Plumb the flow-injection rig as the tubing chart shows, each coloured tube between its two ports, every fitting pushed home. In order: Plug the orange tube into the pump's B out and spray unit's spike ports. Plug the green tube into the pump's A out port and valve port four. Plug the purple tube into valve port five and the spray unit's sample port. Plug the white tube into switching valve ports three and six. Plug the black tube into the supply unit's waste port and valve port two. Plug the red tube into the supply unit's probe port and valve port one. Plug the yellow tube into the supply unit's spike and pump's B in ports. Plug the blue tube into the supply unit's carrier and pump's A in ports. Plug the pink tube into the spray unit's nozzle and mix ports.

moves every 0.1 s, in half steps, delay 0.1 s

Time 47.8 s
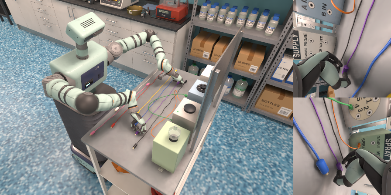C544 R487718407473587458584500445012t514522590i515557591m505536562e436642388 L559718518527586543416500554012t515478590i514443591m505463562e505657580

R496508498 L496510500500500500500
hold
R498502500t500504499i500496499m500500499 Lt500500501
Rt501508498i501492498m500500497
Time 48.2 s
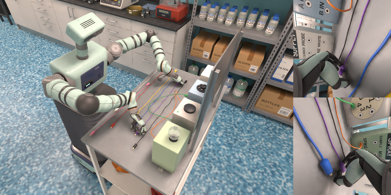C544 R487720407473587458584499445012t514522590i515557591m505536562e437644388 L559720518528586543415501553012t514478590i514443591m505463562e506658580

Rt502511497i502490497
Rt501509497i501492497m500500497 Lt500498501i500502501
Rt501507498i501493498m500500497 Lt501496501i501504501
Lt501496500
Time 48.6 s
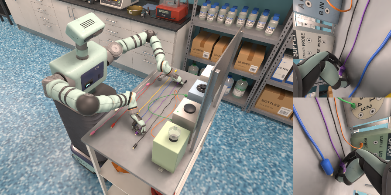C544 R487720407473587458584500445002t515529588i515551589m505536558e437644388 L559720518528586543415501553010t514476590i514444591m505463562e506658580

Rt501507498i501493498m500500497 Li501505500
Rt501508497i501492497 Li500505500
Ri502491497m500500497 Lt500498500i500505500
Rt501508497 Lt500503500
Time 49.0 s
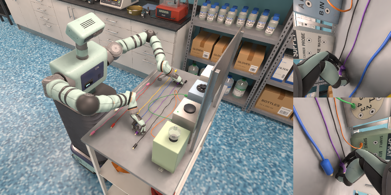C544 R487720407473587458584500445001t515530589i515551590m505536555e437644388 L559720518528586543415501553005t514473590i515449591m505463562e506658579

Lt500501500i500501500
Rt501509496i501490496m500501498 Lt501496498i501505498m500500498
R498502500500500502500 Lt501491496i502509496m500500497
Lt502490496i502509496
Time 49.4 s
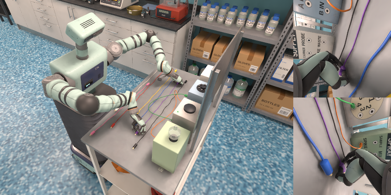C544 R487720407473587458584499445001t515530589i516550590m505537553e437644388 L559720518528586543415501553004t514473589i515450590m505463561e506658579

Lt501490496i501509496m500500497
Li501509496m500500497
hold
Lm500500497
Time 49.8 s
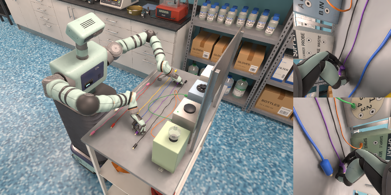C544 R487720407473586458584500445002t515529589i515550590m505537553e437644389 L559720518528586543415501553002t515472589i515451590m505463557e506658580

R496500500 L496498500
R492488504 L492486502
R486470510 L484470505m500500498
R479450519t501508497i502492496 L472450509t501494498i501507497
R471440529t500504499i501495498 L458436511t501498499i501504498m500499498
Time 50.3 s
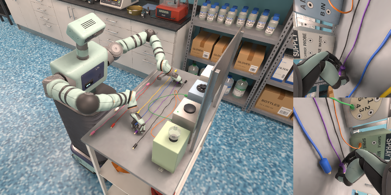C544 R486717408472586458584500445002t515529589i515550591m505537553e436641389 L558717519527586543416500553002t515472589i515451591m505463555e505656581

R463438537t500506498i501494497 L444434514t501496499i501505498
R461442543500498500500t501507497i501493497 L436438512500502500500t500494498i501506497
R469452533500494500500t501509496i501492496 L440450496502508502500t500493497i501507497
R483464519500486502500t501510495i502491495 L449460474502514502500t500491496i501508496
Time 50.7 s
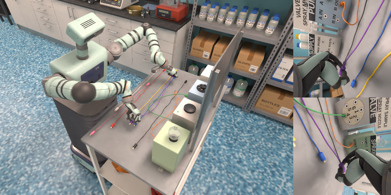C544 R479705416473587458584499446002t515529590i515550591m505537553e434629393 L547704521528586542416501554003t515473590i515451591m505462553e498646586

R500476502500478502500i502490495 L456472449500522502500t501490495i502509495
R512486486502472500500t500507497i501493497 L456478431500530502500
R517490483502468500500t500503498i500496498 L455480420500534502500t501489495i502511495
R517490483502466500500t501504498 L453478416500534502500
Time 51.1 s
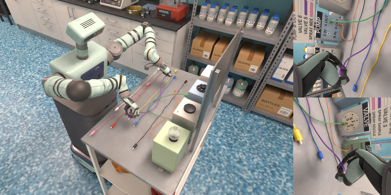C544 R479699417480587454592500460002t515529590i516550591m505537553e430628389 L537698511534586537426500568003t515472590i516451591m505462553e500646584

R517490483502464500500t501506497i501495497 L453478418500536502500
R515492482502464500500t501507497i501494497 L455478416500536502500e540516445
R515490482500466500500t501509496i501493496 L459480413500536502500
R517490483500466498500i501492496 L465482409498536502500
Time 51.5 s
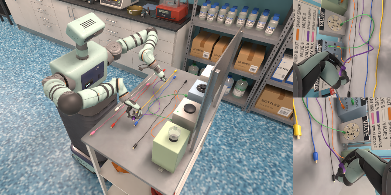C544 R483698413492587451599501487002t515529590i516550591m505537553e423634379 L527693492542587527447498585002t515472590i515452591m505462553e509651573

R517492481502464498500t501510495i502491495 L477486405498534502500
R517490481502464500500t501510495 L489488402498534500500
R515490482502466500500t501511495i502490495 L499490400498532500500
R515490482502466500500 L507492402498532500500
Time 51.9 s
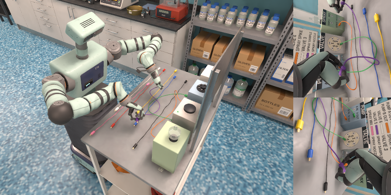C544 R489696409507587452599501517002t515529590i516550591m505537553e413641371 L523690468547587514475498597002t515472590i515452591m505462553e518657552

R517490483502464500500 L509498412498532500500
R517492483502464500500 L510506424498534502500
R517490483500464498500 L512514444498536502500
R517490485500464498500 L511520464498536500500
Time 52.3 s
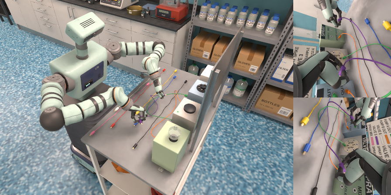C544 R493695405518588456592502540001t515530590i516550591m505537553e408643368 L525691450548588504497498600002t515472590i515452591m505462553e520662542

R517490483502466500500 L511524474498536500500
R519488483502466500500 L511524480498536502500
R519490483502464500500 L509524480498536502500
R521490481500464500500 L509524480498536500500
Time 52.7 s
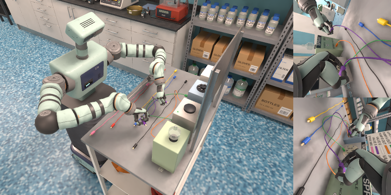C544 R497693401529588463578501563001t515530590i516550591m505537553e404645366 L527696442546588490525498597002t515472590i515452592m505462553e520668540

R523490477500466498500 L511526478500534500500
R527494477500470498500 L517524477500530500500
R533500475500478500500 L525522473498522500500
R537506473500488500500 L533518471498514500500
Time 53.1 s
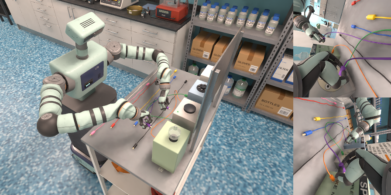C544 R503691397537589472559500580001t515530590i516550591m505537553e406649366 L530702437541589478549499587002t515472590i515452592m505462553e520674537

R535508477 L533514477
R527506483500498498500 L527508483500502500500
R512502492 L514500492
L502496500
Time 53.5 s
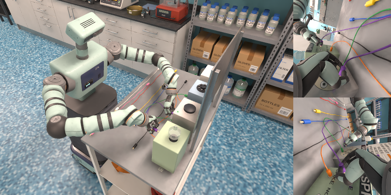C544 R512694391539589476554499584001t515530590i516550591m505537553e412654368 L538707431538589475555500584002t515472590i515452592m505462553e519677530

Rt500507497i501492496 Lt501491496i502509494
Rt500504499i501495498 Lt500495498i501506496
Lt500496499i501505497
Rt500504498 L498498500
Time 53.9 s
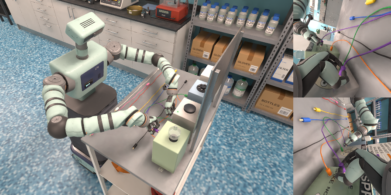C544 R512694391539589475554499584002t515529590i516550591m505537553e412654368 L538706431539589475555500584003t515473590i515452591m505462553e519677530

hold
R500496504
hold
hold
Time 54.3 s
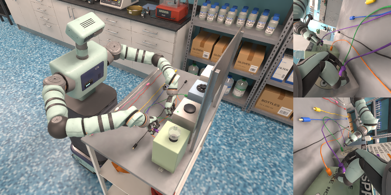C544 R512694391539589475554499584002t515529590i516550591m505537553e412654368 L538707430539589475555500584004t514473591i516452591m505462553e519677530

hold
R502498498500500502500 L502496500500498498500
R506496494500502502500 L506494498498494498500
R508496494 L508494496498494498500
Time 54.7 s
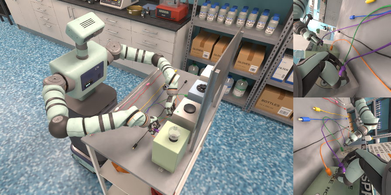C544 R513694390538589475555500584002t515529590i516550591m505537553e413654369 L539706430540588476553500585004t514473591i516452591m505462553e519677530

R506496494500502500500 L508496496500494498500
R504496494 L506496496
R504496498500500500500 L504496498
R504496498 L504496498
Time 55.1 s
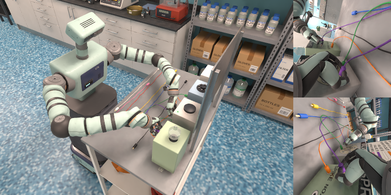C544 R515694389538589475556500583002t515529590i516550591m505537553e415655369 L540706429541588477551499586004t514473591i516452591m505462553e519676529

R506496496 L506496498
L504496498
Rt500506497 Lt501493497
Rt500507497i500494497 Lt501492496i501506497
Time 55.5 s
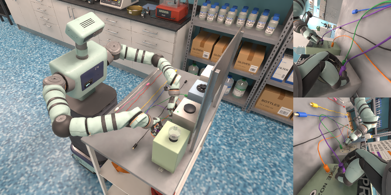C544 R516693389538589475555500583002t515529590i516550591m505537553e416655370 L541706429541588477551499586004t515473591i516452591m505462553e519676527

Rt500505498i500495498 Lt501491496i501507496
Rt501507497i501493497 L500498500498502500500t501488494i502510494
R498498500498492500500t501512494i502489494m500500501 L500498502498508498500t502482490i503515490m500500501
R498500498498482498500t502517490i503484490 L500500502498516496500t503479487i504519486
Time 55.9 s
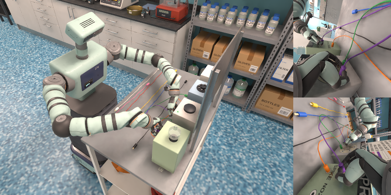C544 R516693389538589475555500584002t515529590i516550591m505537553e416655370 L542706429541588475552500585002t515472590i517452591m505462553e519677527

R500500496500478498500t502519488i503483488 L502500500498520496500t502481489i501517488m500499500
R504500494500478500500t502521487i504481486 L508500498498522498500t503479487i504520485m500500499
R506500492500484500500m500500499 L510498498500518500500
R508500492500488500500t502520487 L512498498500512500500
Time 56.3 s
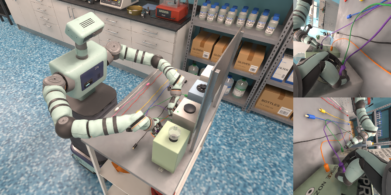C544 R516694388542589481541500591001t516530590i516550591m505537553e418658370 L542706428539587468564499577002t516471590i516451591m505462553e519678527

R508498492500490500500 L512498496500508500500
R508498492 L512500496500506500500
R510498492500506500500 L512500494502496500500
R512498494500514500500 L512498492502486502500
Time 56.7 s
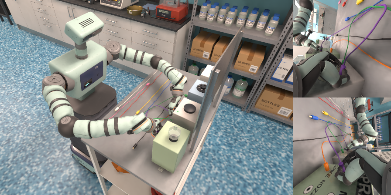C544 R517694388543589484536500593000t517531589i516550591m505537553e420660372 L543706428537587466569499573001t518470589i515451591m505462552e518679524

R510498494 L510498494502488502500t499481488
hold
R508500492500502502500
Rt499518488
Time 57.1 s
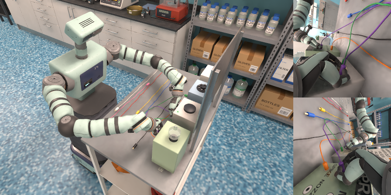C544 R518694387542589481541500591000t518531589i516550591m505537553e420659372 L544706427538587470564499577001t518470589i515451591m505462552e518678523

L506498500
hold
hold
R500498500 L502498500
R498498502500500500500t499514492i503484490 L500498502t499485492i504516489
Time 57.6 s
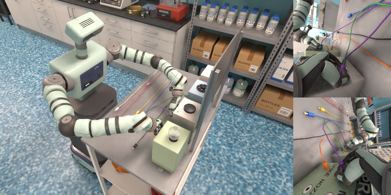C544 R518694387542589481541500591000t518531589i515550591m505537553e420659372 L544706427538587470564499577001t518470589i515451591m505462552e518678523

Rt499505497i501494497 L498496502t499495498i501506497
Rt500499500i500501500 Lt500501500i500499500
L500498500500500500500
Rt501498500i500502500 Lt501501500i500498500
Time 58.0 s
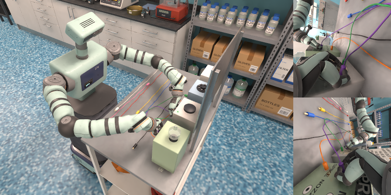C544 R518694387542589481541500591003t518529590i515551591m505537553e420659372 L543706427538587470564499577003t518472590i515450592m505462552e518677524

Rt500498500i500502500 Lt500502500i500498500
Rt500496501i500503500 Lt499505501i499495500m500500502
Rt500497500 L498496502t497505501m500501505
Rm500500501 Lt496504500m500502506
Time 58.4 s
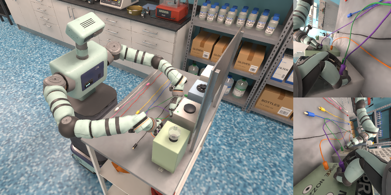C544 R518694387542589481541500591006t518526590i515554591m505537553e420659372 L544706427538587470564499577008t518475590i515447592m505462553e518677524

Rt498498500i499501500m500499505 Lt497501500i500499500m500501506
R496494504t497496500i499502500 L496494502t498501500i500498500m500500505
R490484508t497497501i499502500m500500505 L490482506
R484472511t498497501m500500505 L484470513m500500502
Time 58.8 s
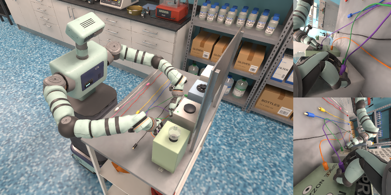C544 R518693388542589481541500591010t516523590i515556591m505536557e420659372 L543706427538587470564499577011t515477590i514444592m505464560e518677524

R477470517500506498500m500500505e484476491 L483468525500496500500t500501500
R475474523500512500500t499499500 L485470538500488500500m500500501
R471482529500520500500 L490474554500480500500
R469490535498526500500t499500500 L496478568500476500500
